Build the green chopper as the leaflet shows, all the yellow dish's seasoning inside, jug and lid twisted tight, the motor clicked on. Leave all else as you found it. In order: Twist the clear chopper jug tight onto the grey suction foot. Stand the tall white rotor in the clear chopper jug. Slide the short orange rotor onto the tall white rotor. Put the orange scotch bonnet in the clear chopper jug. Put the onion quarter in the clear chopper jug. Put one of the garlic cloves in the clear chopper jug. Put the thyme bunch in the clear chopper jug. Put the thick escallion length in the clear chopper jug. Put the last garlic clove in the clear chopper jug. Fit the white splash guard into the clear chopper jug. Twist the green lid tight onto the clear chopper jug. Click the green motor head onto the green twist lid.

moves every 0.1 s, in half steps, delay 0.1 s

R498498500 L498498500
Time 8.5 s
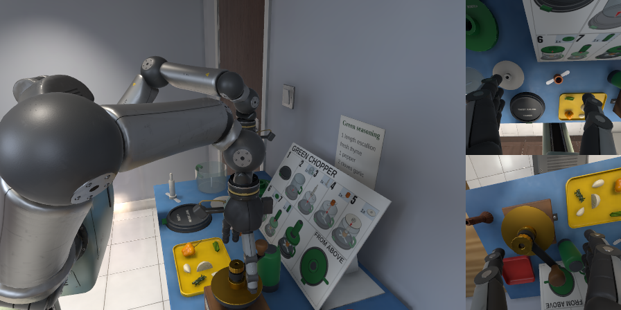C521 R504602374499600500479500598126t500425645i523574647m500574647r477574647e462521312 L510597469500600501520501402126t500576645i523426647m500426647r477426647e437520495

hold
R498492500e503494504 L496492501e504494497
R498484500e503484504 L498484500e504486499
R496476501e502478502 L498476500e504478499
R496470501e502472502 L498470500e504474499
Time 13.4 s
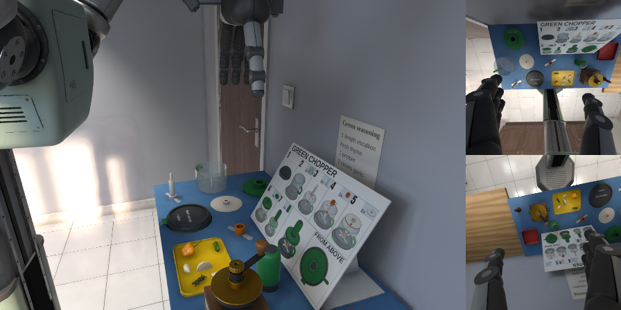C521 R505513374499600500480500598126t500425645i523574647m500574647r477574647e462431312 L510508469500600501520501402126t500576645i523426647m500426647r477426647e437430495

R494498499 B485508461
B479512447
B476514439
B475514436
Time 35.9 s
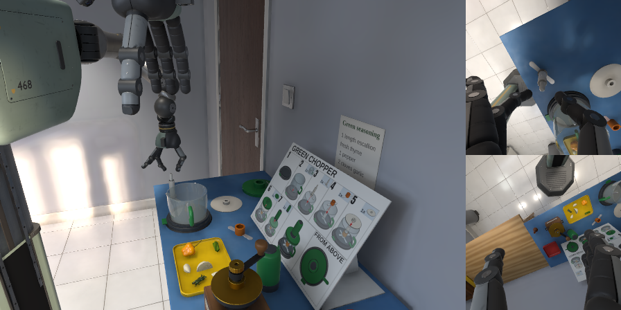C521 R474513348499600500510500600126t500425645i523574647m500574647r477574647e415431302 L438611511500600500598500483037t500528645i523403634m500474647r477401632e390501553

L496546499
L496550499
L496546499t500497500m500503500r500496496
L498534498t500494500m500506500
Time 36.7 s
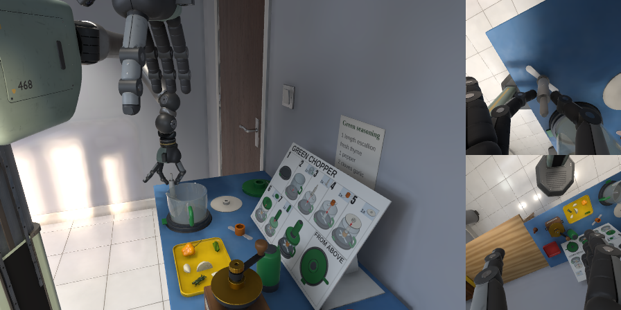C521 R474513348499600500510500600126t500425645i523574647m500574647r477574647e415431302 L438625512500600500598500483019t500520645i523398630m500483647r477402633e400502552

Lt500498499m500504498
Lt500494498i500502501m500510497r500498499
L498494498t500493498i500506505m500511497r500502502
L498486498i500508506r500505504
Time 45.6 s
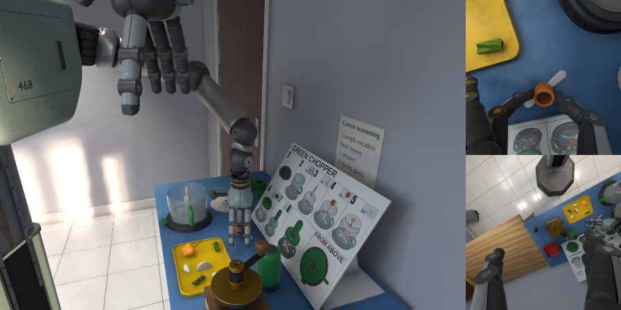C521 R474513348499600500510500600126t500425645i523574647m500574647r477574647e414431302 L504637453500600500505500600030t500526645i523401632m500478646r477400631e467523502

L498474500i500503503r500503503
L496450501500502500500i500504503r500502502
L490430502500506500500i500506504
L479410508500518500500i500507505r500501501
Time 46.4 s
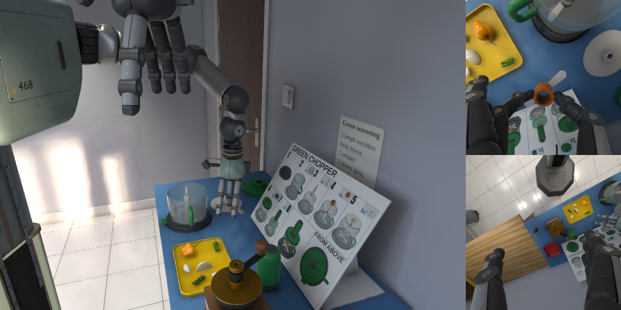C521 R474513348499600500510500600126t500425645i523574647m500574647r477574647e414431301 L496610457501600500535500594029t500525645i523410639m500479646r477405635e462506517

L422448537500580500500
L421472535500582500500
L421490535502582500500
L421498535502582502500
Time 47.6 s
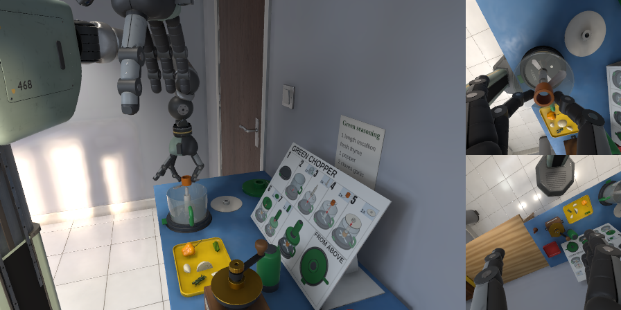C521 R474513348499600500510500600126t500425645i523574647m500574647r477574647e414431302 L459603473500600499599500488029t500525645i523411639m500479646r477405635e441502538

L498498498
hold
hold
L498502498
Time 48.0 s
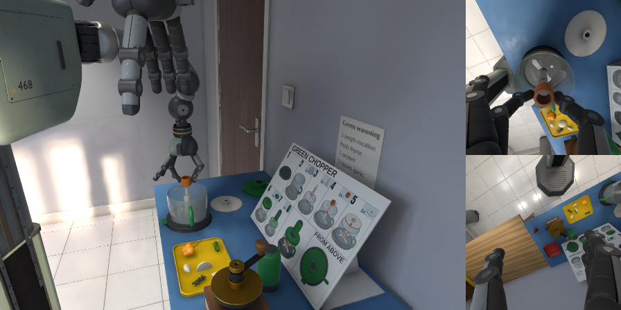C521 R474513348499600500510500600126t500425645i523574647m500574647r477574647e414431302 L459603473500600499599500488029t500525645i523411639m500479646r477405635e441502538

L498506498
L498512498
L498520500
L498528498
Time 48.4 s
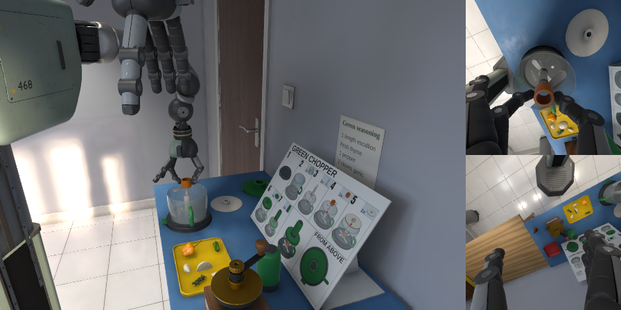C521 R474513348499600500510500600126t500425645i523574647m500574647r477574647e414431302 L459606473500600500599500488029t500525645i523411639m500479646r477405635e441503538

L496534499
L498538498
L498538498
L498538498
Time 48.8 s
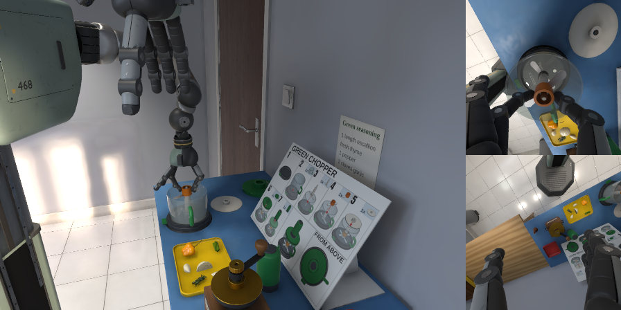C521 R474513348499600500510500600126t500425645i523574647m500574647r477574647e414431302 L459615473500600500599500488029t500525645i523411639m500479646r477405635e442508536

L498534500
L498526498
L498520498
L498514498
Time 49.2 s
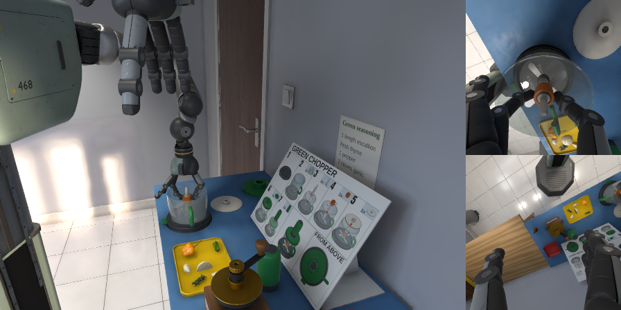C521 R474513348499600500510500600126t500425645i523574647m500574647r477574647e414431302 L459621473500600500599500488029t500525645i523411639m500479646r477405635e443511535

L498508498
hold
hold
L498498500
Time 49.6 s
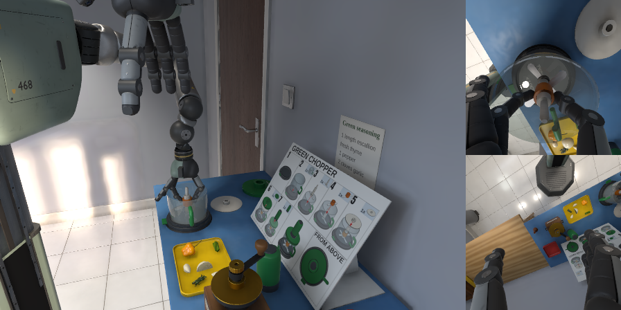C521 R474513348499600500510500600126t500425645i523574647m500574647r477574647e414431302 L459622473500600500599500488029t500525645i523411639m500479646r477405635e443511535

hold
Lt500497499m500504499
L498496498t500499500m500501500
L498494498t500501500m500499500
L498494500
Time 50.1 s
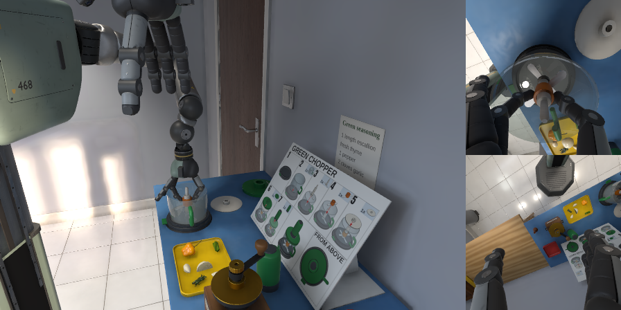C521 R474513348499600500510500600126t500425645i523574647m500574647r477574647e414431302 L459622473500600500599500488030t500525645i523411639m500478647r477405635e443511535

L498494500t500501500m500499500
L498490498t500502500m500499500e507488497
L499482496e506490497
L500460490500504500500t500505500i500499499m500495500e507484495
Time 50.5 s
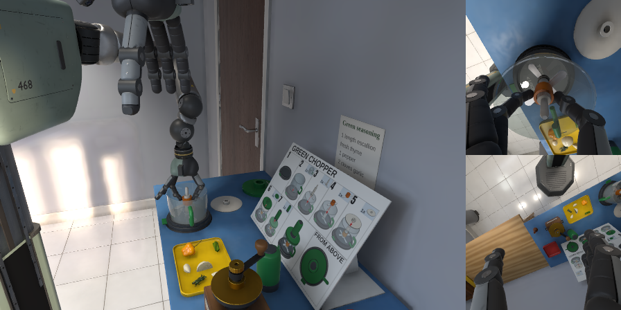C521 R474513348499600500510500600126t500425645i523574647m500574647r477574647e414431302 L459621473500600500599500488032t500526645i523411639m500477647r477405635e443510535

L500440478500510500500t500508500i500493495m500491500r500496497
L503432453502522500500t500508500i500490493m500490500r500495495
L507436427502534500500i500490493m500493500r500495496
L512456404502544500500i500493494
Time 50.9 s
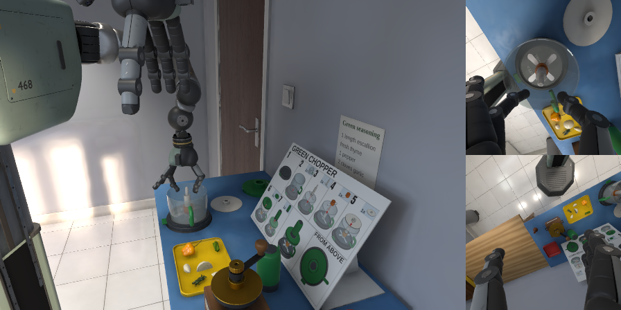C521 R474513348499600500510500600126t500425645i523574647m500574647r477574647e414431302 L460607464501600500596499472049t500534645i523402633m500468647r477403634e451505530

L517478385500552500500r500496496
L516510379500556500500i500498498r500496496e587510380
L515536385500554500500i500496496
L510560402500546500500i500496496r500497498
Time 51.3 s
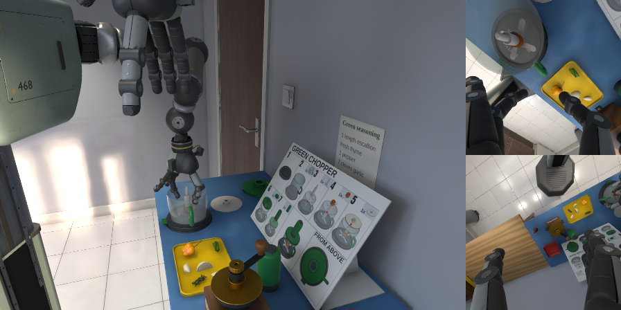C521 R474513348499600500510500600126t500425645i523574647m500574647r477574647e414431302 L464607442500600500581500441051t500535645i523402633m500466647r477401633e465505512

L506572426500534500500
L504572456500520500500i500496496r500496496
L502562479498510498500i500496496r500498498
L499544494i500496496
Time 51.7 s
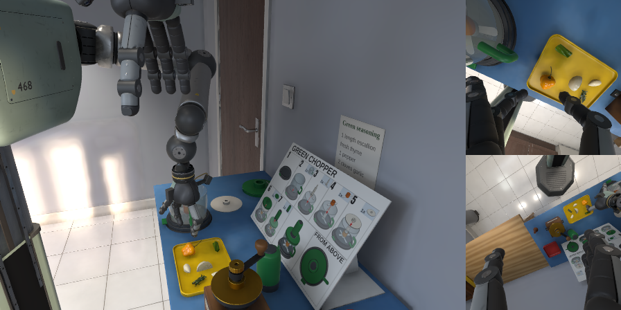C521 R474513347499600500510500600126t500425645i523574647m500574647r477574647e414431302 L466622428500600501566501425051t500535645i523402633m500466647r477399630e473515493

L498526500
L498510502
L498502502500500500500
Li500496496
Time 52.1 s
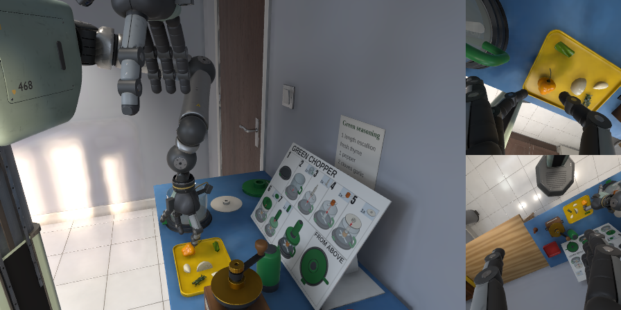C521 R474513348499600500510500600126t500425645i523574647m500574647r477574647e414432302 L466627428500600500565500424051t500535645i523402633m500466647r477398629e472519492

hold
L498500500i500494494
L500504500
L502510498500498500500
L504518497500496500500i500496496
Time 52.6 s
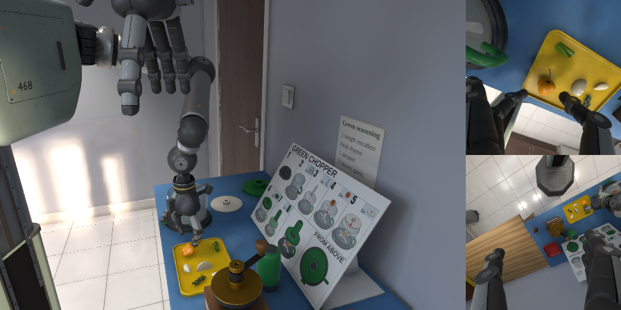C521 R474513348499600500510500600126t500425645i523574647m500574647r477574647e414432302 L467628427500600500565500424051t500535645i523401632m500466647r477398629e472520492

L504528497500496500500
L504532497
L502530500t500499500m500502500
L500524500t500495500m500505500
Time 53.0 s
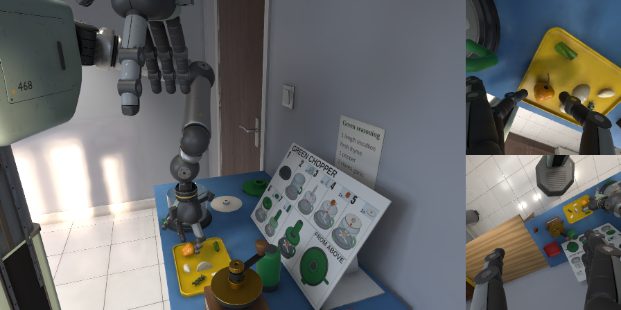C521 R474513348499600500510500600126t500425645i523574647m500574647r477574647e414432302 L468634427500600500566500425051t500535645i523402633m500466647r477398629e472523490

L500514500t500492500i500496496m500509500
L498506502t500489500m500511500
Lt500488500m500512500
Lt500498500m500503499
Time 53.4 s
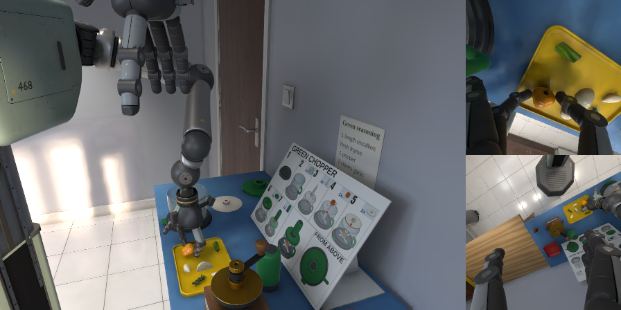C521 R474513348499600500510500600126t500425645i523574647m500574647r477574647e414432302 L468637427500600500566500425035t500528645i523402633m500475647r477398629e471525490

Lt500499499i500498498m500504498r500504503
L498498500t500500499i500499500r500506505
L498488500t500495499i500501500m500508499r500506505
L498474500t500494499i500501500m500507499r500505504e506480499
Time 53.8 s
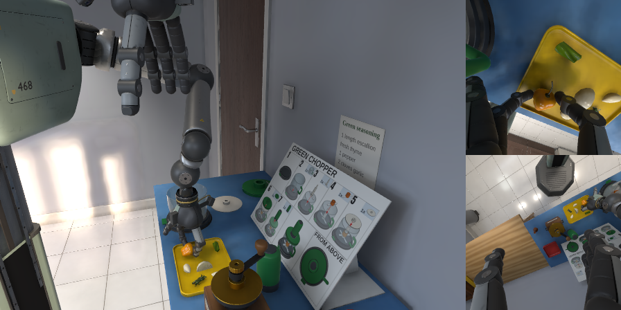C521 R474513348499600500510500600126t500425645i523574647m500574647r477574647e414432302 L468637427500600500566500425033t500527645i523402634m500477646r477402632e471525490

L498452500i500503502m500506499r500506504
L498432502i500505504r500506504
L494416513m500507498
L491406526i500505504r500503502
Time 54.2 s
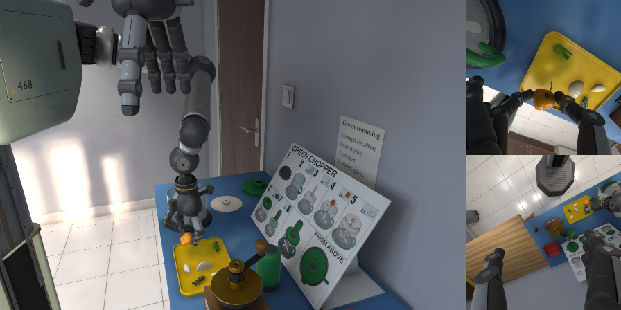C521 R474513347499600500510500600126t500425645i523574647m500574647r477574647e414431302 L468622428500600500566500425031t500526645i523407637m500477647r477409637e473516493

L483416550r500502502
L473432574
L468456598500498500500i500500499r500502501
L466478608e441476605
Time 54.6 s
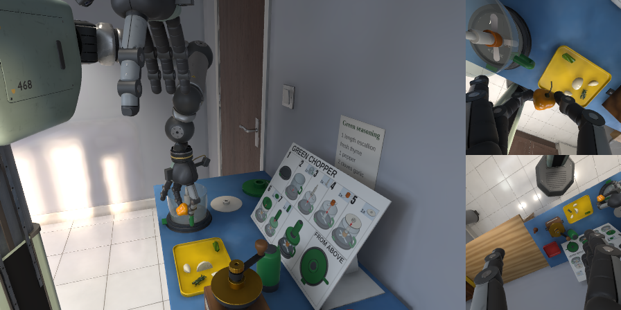C521 R474513347499600500510500600126t500425645i523574647m500574647r477574647e414431301 L463608442500600500567499426031t500526645i523410639m500477647r477410639e467507510

L464494611i500500499r500501500e428482605
L465506602i500501501
L473522583
L481536561
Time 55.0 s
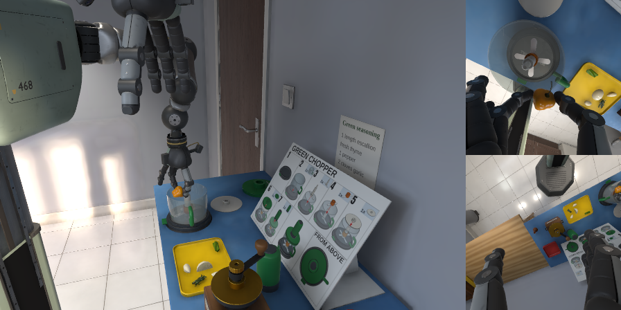C521 R474513348499600500510500600126t500425645i523574647m500574647r477574647e414432302 L456609464500600499567499426031t500526645i523410639m500477647r477411639e450505530

L488548535
L494552513
L496540503
L498524498
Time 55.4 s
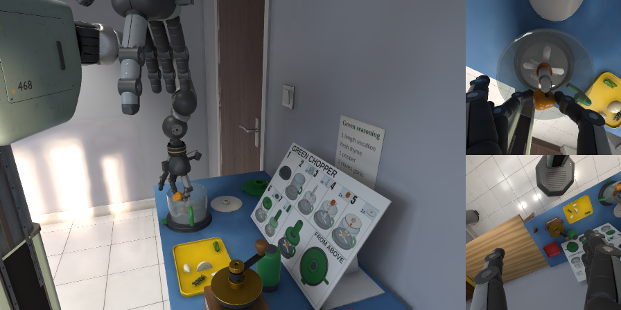C521 R474513348499600500510500600126t500425645i523574647m500574647r477574647e414432302 L454619469500600500567500426031t500526645i523411640m500477647r477411639e446510533

L498510498
hold
hold
hold
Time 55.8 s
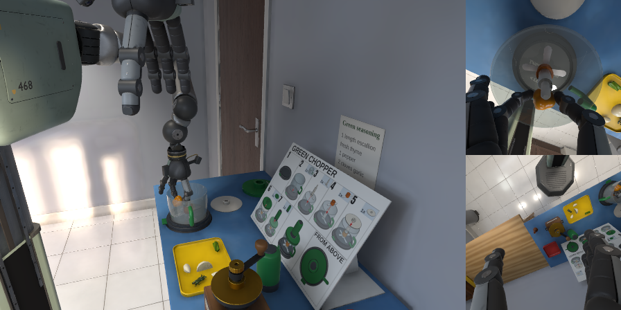C521 R474513348499600500510500600126t500425645i523574647m500574647r477574647e414432302 L454621469500600500567500426031t500526645i523411640m500477647r477411639e447511532

L500496498t500497500m500505499
L500494498t500499500m500502500
L498494498t500501500m500499500
L498494498
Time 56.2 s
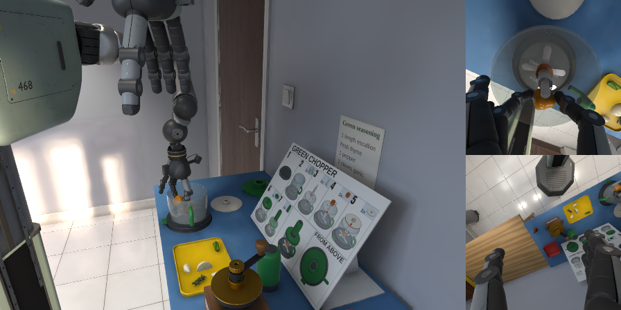C521 R474513348499600500510500600126t500425645i523574647m500574647r477574647e414432302 L455620469500600500567500426033t500527645i523411640m500476647r477411639e447511533

L498490498t500501500m500499500
L498484498t500501500m500499500
L501466494t500503500m500497500
L505448483500502500500t500507500i500496497m500493500r500495497e518472486
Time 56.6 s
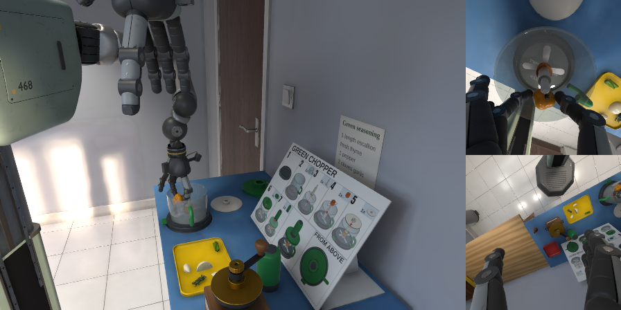C521 R474513348499600500510500600126t500425645i523574647m500574647r477574647e414432302 L455616468500600500567500426036t500528645i523411640m500475647r477411639e447509533

L513440463500504500500i500491494m500492500r500491494
L521442441500508500500t500498500i500489492m500501500r500490493
L531454417502510502500i500491493r500491493
L537474403502512502500i500495495r500494495
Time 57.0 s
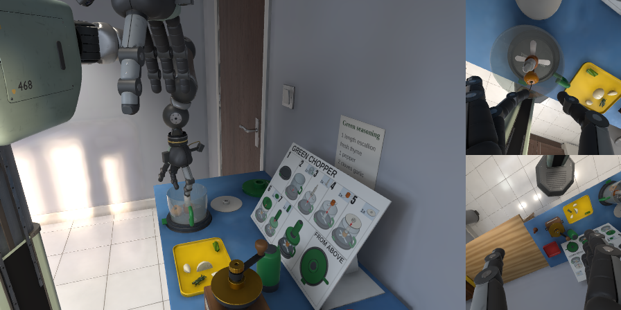C521 R474513348499600500510500600126t500425645i523574647m500574647r477574647e414431302 L459605459500600499564499423044t500531645i523402633m500470647r477403634e453504528

L541494394500514500500i500496497
L541510393500514500500r500498498
L540528391500514500500e556518388
L539544395498512500500r500499499e542526390
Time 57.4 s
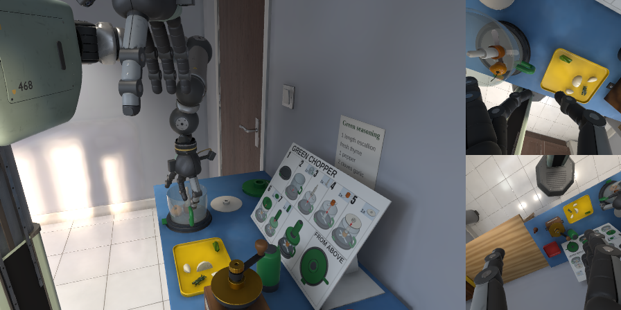C521 R474513348499600500510500600126t500425645i523574647m500574647r477574647e414431302 L468606436499600500556501417037t500528645i523399630m500474647r477399630e469504506

L537560405498512498500
L533572414500512498500
L526568434500508498500
L518556458498504498500
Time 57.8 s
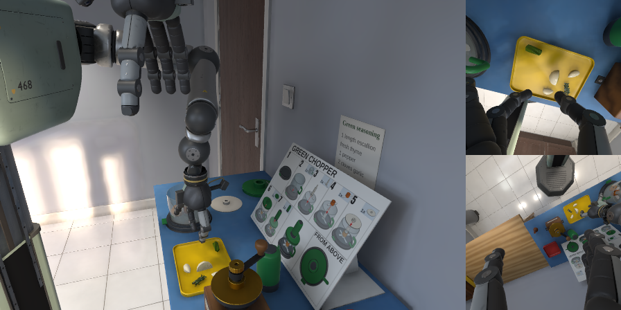C521 R474513347499600500510500600126t500425645i523574647m500574647r477574647e414431302 L476619416499600501548501413036t500528645i523397629m500474647r477398629e476512483

L508540480498502498500
L499524496
L498508502
hold
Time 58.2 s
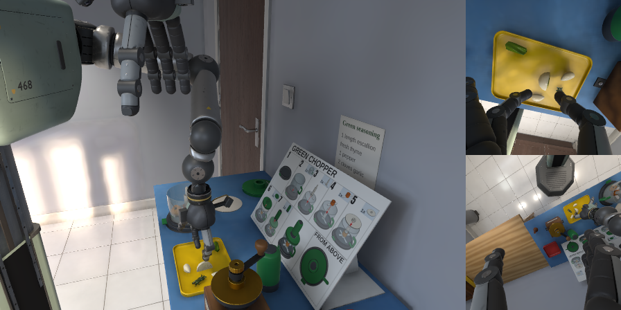C521 R474513347499600500510500600126t500425645i523574647m500574647r477574647e414431302 L478627412500600500547500412036t500528645i523397629m500474647r477398629e476518476

hold
hold
L498504502500504500500
L498512502500508500500
L496524503500510500500
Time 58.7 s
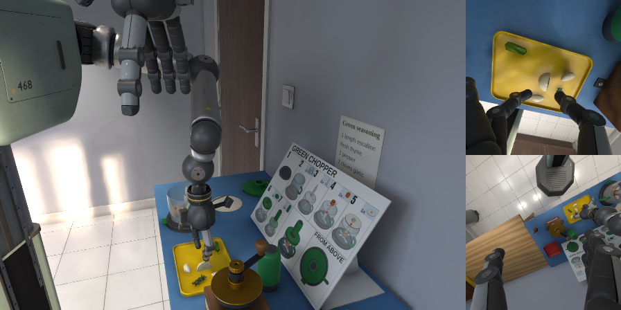C521 R474513347499600500510500600126t500425645i523574647m500574647r477574647e414431302 L479628412500600500546500411036t500528645i523397629m500474647r477398629e476518476

L496532503500508498500
L498536502500506498500
L498536500500504500500
L498526500
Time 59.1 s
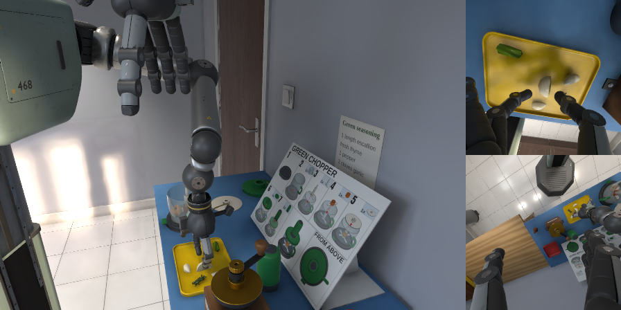C521 R474513348499600500510500600126t500425645i523574647m500574647r477574647e414431302 L478634412500600500541500409036t500528645i523397629m500474647r477398629e475522475

L498516500
hold
hold
Lt500498500m500502500
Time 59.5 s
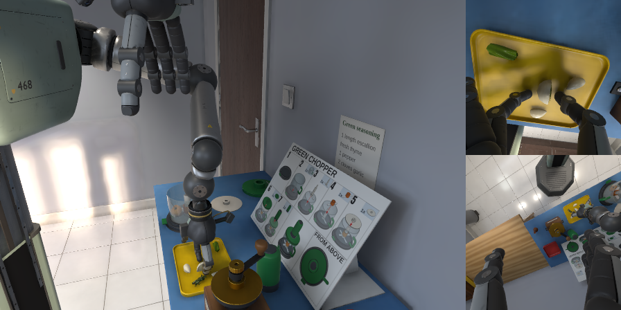C521 R474513347499600500510500600126t500425645i523574647m500574647r477574647e414431302 L478638412500600500540500408036t500528645i523397629m500474647r477398629e475524473

Lt500494500m500506500
L498498502t500491500m500509500
Lt500489500m500512500
Lt500497499i500501500m500504499
Lt500496499i500504504m500506498r500503503
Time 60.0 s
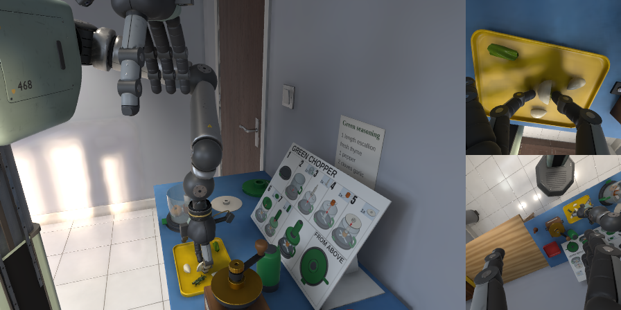C521 R474513348499600500510500600126t500425645i523574647m500574647r477574647e414431302 L478638412500600500540500408022t500521645i523397629m500481647r477398629e475524474

Lt500496499i500506505m500505498r500504504
Lr500505504
Li500504503r500506505
hold
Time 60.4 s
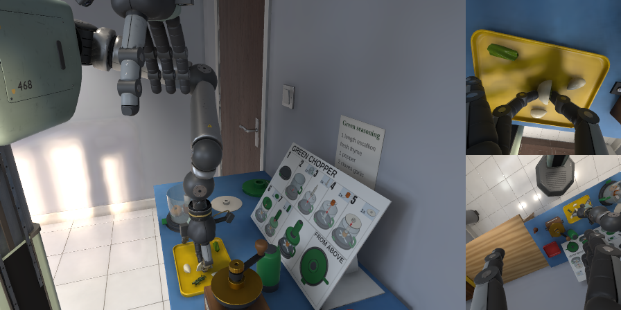C521 R474513348499600500510500600126t500425645i523574647m500574647r477574647e414431302 L478638412500600500540500408015t500518645i523404635m500485646r477401632e475524474

Li500497498r500506504
L496500503r500504503
hold
hold
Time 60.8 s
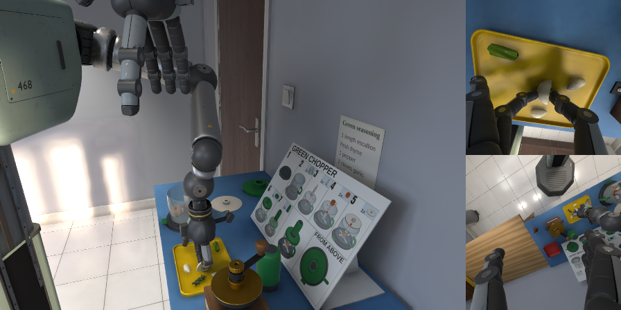C521 R474513347499600500510500600126t500425645i523574647m500574647r477574647e414431302 L478638413500600500540500408015t500517645i523405636m500485646r477408637e475524474

hold
L498488502
L498476502
L500454500
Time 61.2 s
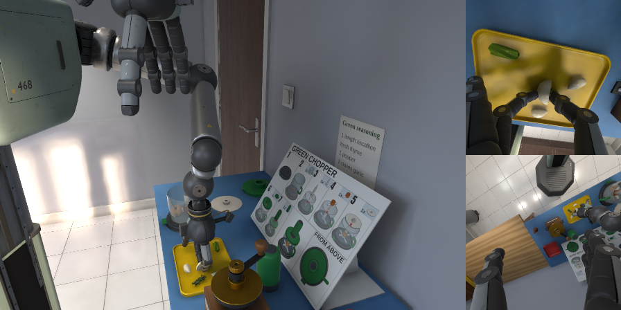C521 R474513347499600500510500600126t500425645i523574647m500574647r477574647e414431302 L478637413500600500540500408015t500517645i523404635m500485646r477408638e475523475

L498434502
L498416509
L494406520500502500500
L490408543e503434550
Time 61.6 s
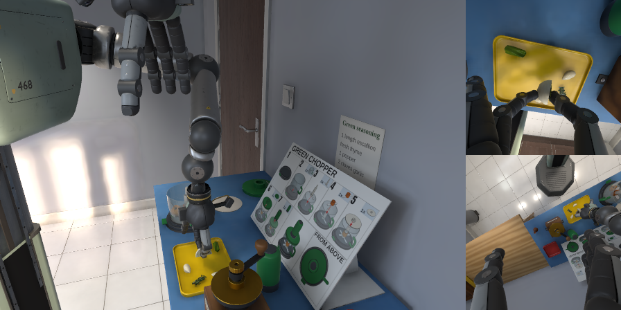C521 R474513347499600500510500600126t500425645i523574647m500574647r477574647e414431302 L478622414500600500540500408015t500517645i523404635m500485646r477408638e477513480

L487422570500502500500e493442571
L485444592500504500500
L482462611500504500500
L480482618500504500500
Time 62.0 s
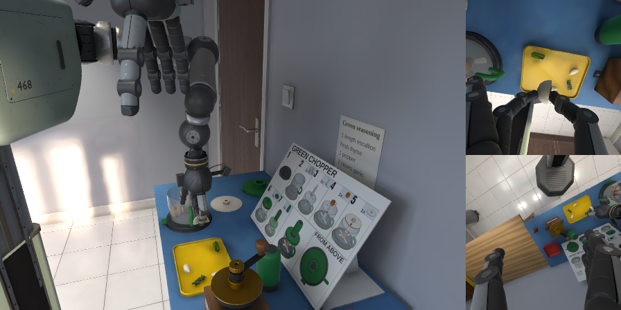C521 R474513347499600500510500600126t500425645i523574647m500574647r477574647e414431301 L476608426501600500538499408015t500517645i523404635m500485646r477408638e475504493

L478494618502504500500
L479500614502504502500
L479502614500504502500e429486599
L478506610500504500500
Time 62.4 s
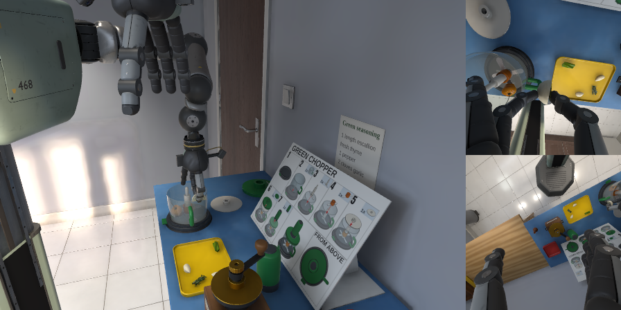C521 R474513348499600500510500600126t500425645i523574647m500574647r477574647e414431302 L471606455500600500535500406015t500517645i523404635m500485646r477408638e458501522

L482514599500504500500
L486532578502504500500
L490546553
L495554527
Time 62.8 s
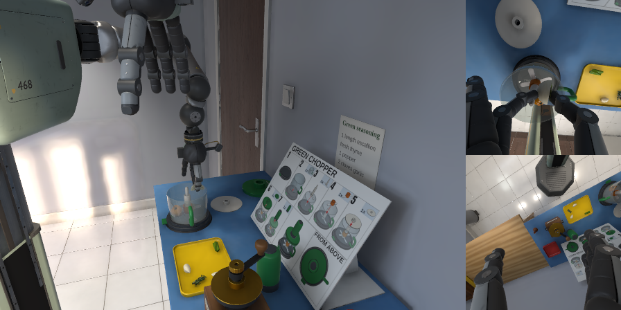C521 R473513348499600500510500600126t500425645i523574647m500574647r477574647e414431301 L468609472500600500533500406015t500517645i523404635m500485646r477408638e447501533

L498552509
L498538498
L497522496
L498508498
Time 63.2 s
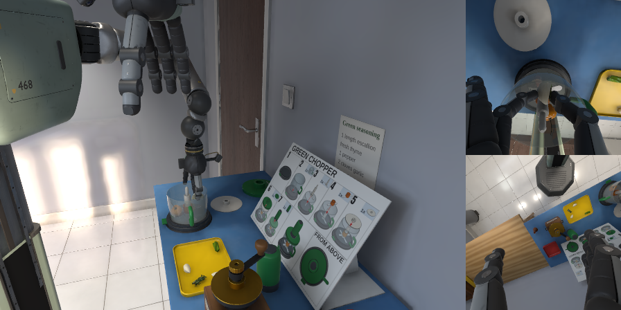C521 R474513348499600500510500600126t500425645i523574647m500574647r477574647e414431302 L467620476500600500533500405015t500517645i523404635m500485646r477408638e446506534

hold
hold
hold
hold
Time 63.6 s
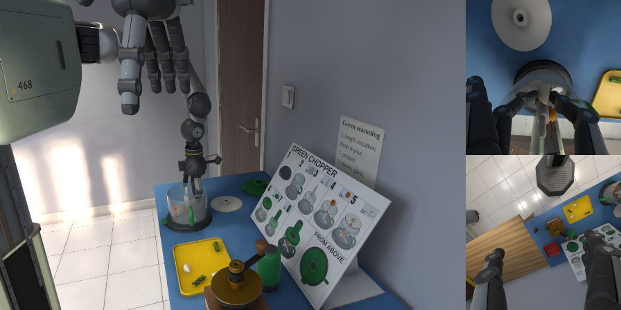C521 R474513348499600500510500600126t500425645i523574647m500574647r477574647e414431302 L467621476500600500533500405015t500517645i523404635m500485646r477408638e446507533

hold
L499498496
hold
hold
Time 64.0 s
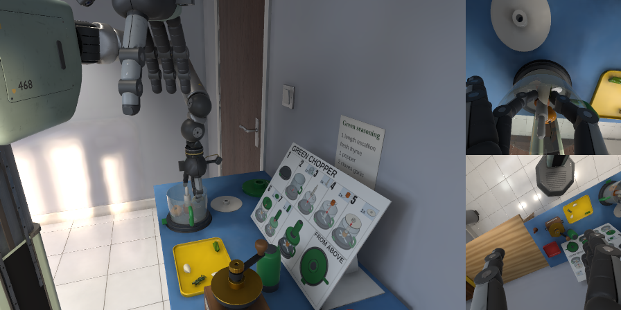C521 R474513348499600500510500600126t500425645i523574647m500574647r477574647e414431302 L467621476500600500533500405015t500517645i523404635m500485646r477408638e446507533

hold
L498496498t500499499m500502499
L498494498t500499500m500501500
L498488498t500501500m500499500
L498478498
L504458491500504500500t500501500
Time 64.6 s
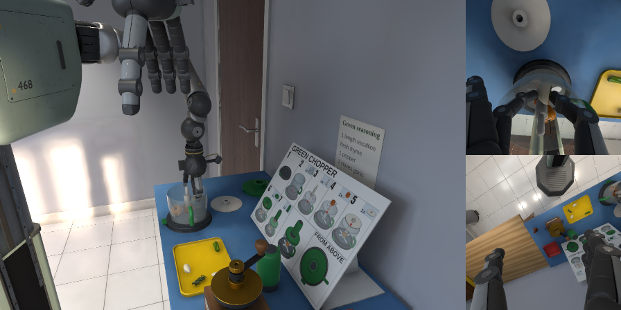C521 R474513348499600500510500600126t500425645i523574647m500574647r477574647e414431302 L467620476500600500533500405016t500518645i523404635m500484646r477408638e446507533

L517440481500508500500t500501500m500499500
L533438459500516500500t500505500i500498499m500495500r500497498e537468471
L547448436500524500500t500506500i500496497r500493495
L557474416500532500500t500505500i500495496m500495500r500492494
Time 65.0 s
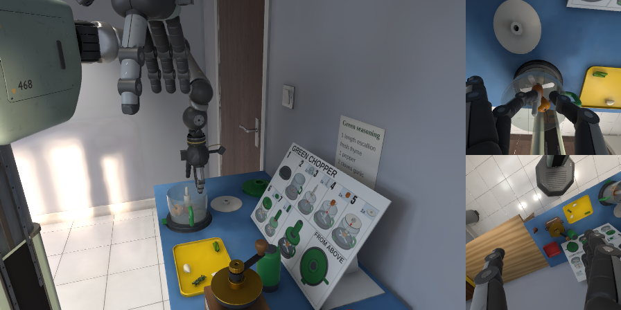C521 R473513348499600500510500600126t500425645i523574647m500574647r477574647e414431302 L473608470501600500524500403021t500520645i523404635m500481646r477406637e453500529

L562502399500536502500i500495496r500493494
L554526390500538502500
L544540388500538500500i500498498r500497497
L532542388500538498500r500496497e556526386
